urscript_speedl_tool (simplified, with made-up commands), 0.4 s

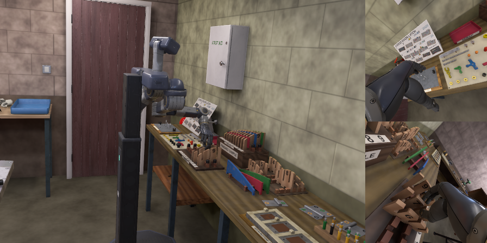R 190 603 2023, -14 97 -19, 39 -13 -91, 20, tips 15 28 125, 24 63 126, 6 63 126, -10 41 66, -22 40 59. L -152 422 2617, -1 100 0, -83 -1 -55, 96, tips 15 12 123, 21 -106 124, 4 -106 125, -13 -107 122, -28 -104 102. Base. Camera 710, 2 22 98, 100 -7 0

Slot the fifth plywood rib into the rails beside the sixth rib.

right: speedl(in_tool([0.050, 0.087, -0.112, -0.02, 0.05, -0.40]), a=5)
right: rq_move(208)
right: set_thumb([0.000, 0.004, 0.000])
right: set_index([0.000, 0.000, 0.000])
right: set_middle([0.000, 0.000, 0.000])
right: set_ring([0.000, 0.000, 0.000])
right: set_little([0.000, 0.000, 0.000])
left: speedl(in_tool([0.000, 0.000, 0.000, 0.00, 0.00, 0.00]), a=5)
left: rq_move(0)
left: set_thumb([0.000, 0.000, 0.000])
left: set_index([0.000, 0.000, 0.000])
left: set_middle([0.000, 0.000, 0.000])
left: set_ring([0.000, 0.000, 0.000])
left: set_little([0.000, 0.000, 0.000])
set_base([0.000, 0.000, 0.000])
